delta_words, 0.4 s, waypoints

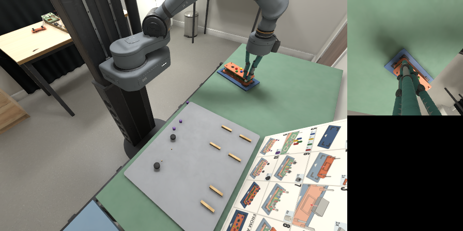R 346 507 642, 1 100 -1, -82 0 -57, 12. Base. Camera 572, -4 78 62, 100 5 0

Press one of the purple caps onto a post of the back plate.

R up 1 tipaway 0 open 15 B500500500
